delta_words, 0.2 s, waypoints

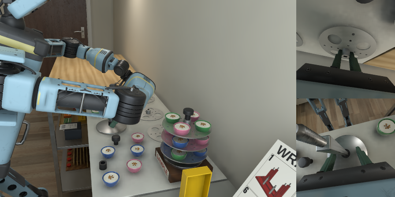R -140 475 895, -55 82 -15, -27 0 96, 63. L -17 485 1256, 56 82 15, -28 1 96, 23. Camera 507, 2 37 93, 100 -5 0

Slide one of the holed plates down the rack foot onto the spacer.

R right 20 up 29 away 6 tipaway 0 L up 19 near 2 close 22
